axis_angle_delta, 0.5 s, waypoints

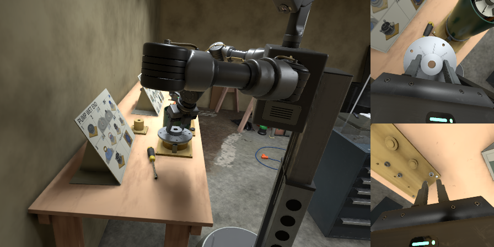R 576 -387 50, 0 0 -100, 97 -23 0, 22. L 418 186 199, 33 -31 -89, -69 -73 0, 52. Base. Camera 179 981 575, 23 -89 -39, -95 -29 10

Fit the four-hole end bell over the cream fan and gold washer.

right position: -0.1 0.0 -0.1
left position: 2.1 -10.9 6.2; rotation: 0.01 0.01 1.00 20.0; gripper: 4.2
base: 0.0 0.0 0.0
